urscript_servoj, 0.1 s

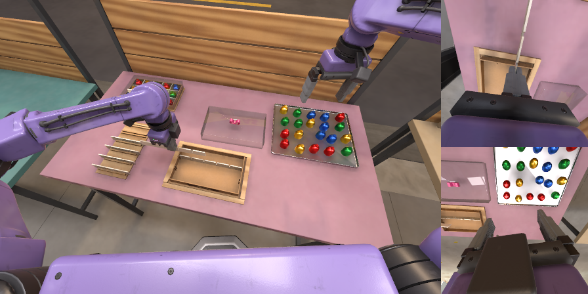R joints 152 44 30 98 -23 -95 56, 502 -304 1104, 0 0 -100, 0 -100 0, 94. L joints 92 48 83 113 -59 -101 -9, 454 152 942, 0 -2 -100, 97 -25 0, 2. Torso joints 761. Base. Head -2 58. Camera 119 -2 1462, 53 -2 -85, -3 -100 0
servoj([2.6457, 0.7658, 0.5301, 1.7034, -0.3963, -1.6568, 0.9784]) # right
rq_move(0) # right
servoj([1.6135, 0.8462, 1.4497, 1.9749, -1.0274, -1.7603, -0.1538]) # left
rq_move(250) # left
set_torso([0.761])
set_base([0.000, 0.000, 0.0000])
set_head([-0.0346, 1.0109])

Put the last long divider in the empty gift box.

servoj([2.6461, 0.7668, 0.5300, 1.7042, -0.3969, -1.6563, 0.9782]) # right
servoj([1.6331, 0.7252, 1.4216, 2.0426, -1.0402, -1.7082, 0.0082]) # left
rq_move(255) # left
set_base([0.000, 0.000, 0.0003])
